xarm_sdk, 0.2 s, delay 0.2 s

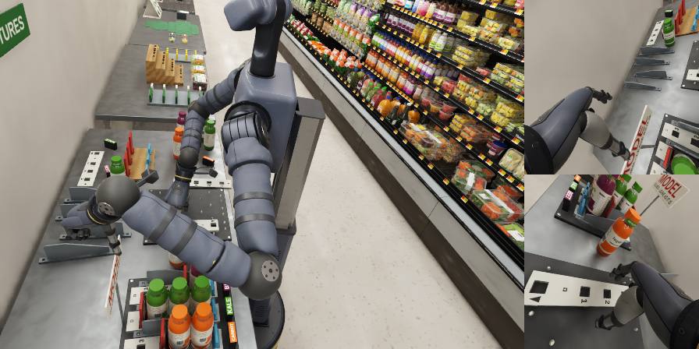R 261 73 57, -1 0 -100, 19 98 0, 85, tips 15 -4 124, 24 96 126, 7 97 125, -10 40 66, -21 39 60. L 370 431 318, 0 0 -100, -90 43 0, 96, tips 15 12 123, 23 -106 124, 6 -106 125, -10 -40 66, -21 -39 59. Base. Camera 79 927 921, -8 -81 -59, -99 -2 16
right.set_servo_cartesian([261.1, 72.9, 56.9, -179.9, -0.3, 169.1])
right.set_gripper_position(754)
right.move_thumb(14.9, -3.6, 124.2)
right.move_index(24.0, 96.4, 125.5)
right.move_middle(6.5, 96.7, 125.5)
right.move_ring(-10.0, 40.0, 66.2)
right.move_little(-21.4, 39.1, 59.6)
left.set_servo_cartesian([370.0, 431.0, 317.9, 179.9, 0.1, -115.2])
left.set_gripper_position(850)
left.move_thumb(15.1, 12.3, 123.0)
left.move_index(23.2, -105.6, 124.3)
left.move_middle(5.9, -106.2, 125.3)
left.move_ring(-10.2, -40.0, 66.3)
left.move_little(-21.3, -39.4, 59.4)
base.move(0.0, 0.0, 0.0)

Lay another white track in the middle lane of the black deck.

right.set_servo_cartesian([294.8, 60.1, 105.0, -180.0, 0.1, 151.1])
right.set_gripper_position(748)
right.move_thumb(14.8, -3.8, 124.0)
right.move_index(24.1, 96.4, 125.5)
right.move_middle(6.5, 96.4, 125.4)
right.move_ring(-10.1, 40.1, 65.8)
right.move_little(-20.6, 39.2, 59.6)
left.set_servo_cartesian([370.2, 430.1, 317.7, 179.8, 0.2, -115.2])
left.move_thumb(15.0, 12.0, 123.1)
left.move_index(23.1, -105.7, 124.2)
left.move_ring(-10.4, -40.2, 66.5)
left.move_little(-21.0, -39.4, 59.4)
